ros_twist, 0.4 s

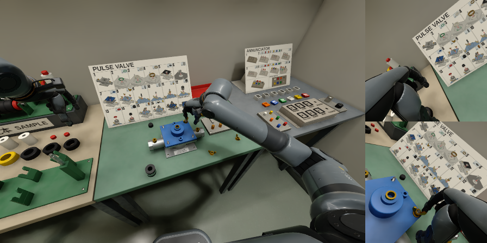R 570 -115 105, 1 0 -100, 86 51 1, 21, tips 17 22 123, 26 75 125, 6 44 75, -13 40 66. L 522 329 234, 0 0 -100, -97 -26 0, 46, tips 17 -4 124, 27 -89 125, 6 -44 75, -13 -40 66. Base. Head -8 45. Camera 132 -10 536, 70 -10 -71, -14 -99 0

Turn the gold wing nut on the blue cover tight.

right_twist: {linear: {x: -0.024, y: -0.004, z: -0.001}, angular: {x: 0.00, y: 0.00, z: 0.00}}
right_gripper: {position: 0.007}
right_thumb: {thumb_x: 0.000, thumb_y: 0.000, thumb_z: 0.000}
right_index: {index_x: 0.000, index_y: -0.009, index_z: -0.002}
right_middle: {middle_x: 0.000, middle_y: 0.000, middle_z: 0.000}
right_ring: {ring_x: 0.000, ring_y: 0.000, ring_z: 0.000}
left_twist: {linear: {x: 0.000, y: 0.000, z: 0.000}, angular: {x: 0.00, y: 0.00, z: 0.00}}
left_gripper: {position: 0.046}
left_thumb: {thumb_x: 0.000, thumb_y: 0.000, thumb_z: 0.000}
left_index: {index_x: 0.000, index_y: 0.000, index_z: 0.000}
left_middle: {middle_x: 0.000, middle_y: 0.000, middle_z: 0.000}
left_ring: {ring_x: 0.000, ring_y: 0.000, ring_z: 0.000}
cmd_vel: {linear: {x: 0.000, y: 0.000}, angular: {z: -0.002}}
head: {pan: 0.00, tilt: 0.00}
